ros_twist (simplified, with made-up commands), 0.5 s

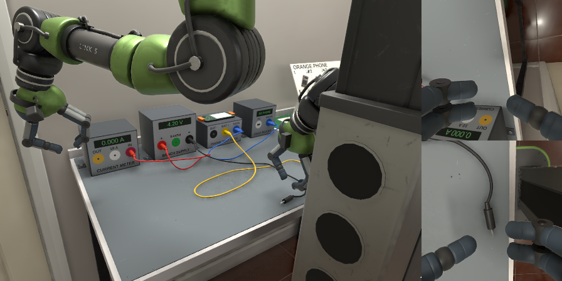R 116 -62 52, -1 0 -100, -100 -6 1, 26, tips 0 -23 129, 12 21 131, -12 21 131. L 358 367 143, 0 -32 -95, 27 91 -31, 26, tips 0 22 129, 12 -21 130, -12 -21 131. Base. Camera -267 402 392, 78 -49 -38, -53 -85 1

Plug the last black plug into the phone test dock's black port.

right_twist: {linear: {x: 0.001, y: 0.000, z: -0.002}, angular: {x: 0.00, y: 0.00, z: 0.00}}
right_gripper: {position: 0.026}
right_thumb: {thumb_x: 0.000, thumb_y: 0.000, thumb_z: 0.000}
right_index: {index_x: 0.000, index_y: 0.000, index_z: 0.000}
right_middle: {middle_x: 0.000, middle_y: 0.000, middle_z: 0.000}
left_twist: {linear: {x: 0.001, y: 0.000, z: 0.000}, angular: {x: 0.00, y: 0.00, z: 0.00}}
left_gripper: {position: 0.027}
left_thumb: {thumb_x: 0.000, thumb_y: 0.000, thumb_z: 0.000}
left_index: {index_x: 0.000, index_y: 0.000, index_z: 0.000}
left_middle: {middle_x: 0.000, middle_y: 0.000, middle_z: 0.000}
cmd_vel: {linear: {x: 0.000, y: 0.000}, angular: {z: 0.000}}
